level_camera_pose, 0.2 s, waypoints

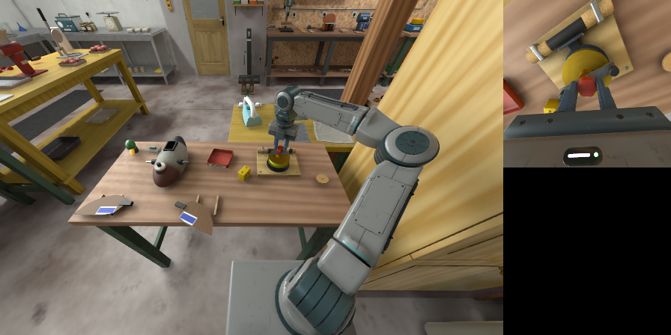R 127 481 564, 0 100 0, 91 0 -42, 31. Camera 601, 0 73 68, 100 0 0
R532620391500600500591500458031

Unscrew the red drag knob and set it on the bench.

R532620391499600500585501553000
